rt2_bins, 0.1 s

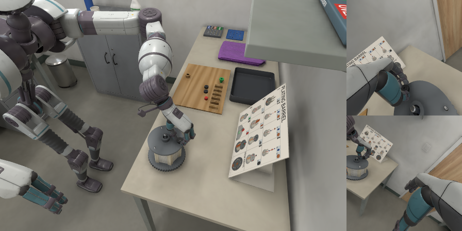R 515 -496 340, 0 0 -100, 100 0 0, 119, tips 21 -14 152, 30 130 154, 6 130 155. L 795 -95 154, 0 2 -100, -98 18 0, 16, tips 22 -39 153, 34 -77 154, 8 -75 154. Base. Camera 915 -585 844, -20 65 -73, 96 27 -2

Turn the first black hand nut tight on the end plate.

0 128 128 128 128 128 128 0 128 128 128 128 128 128 128 128 128 128 128 128 128 129 98 251 128 128 128 128 128 128 128 128 128 128 128 128
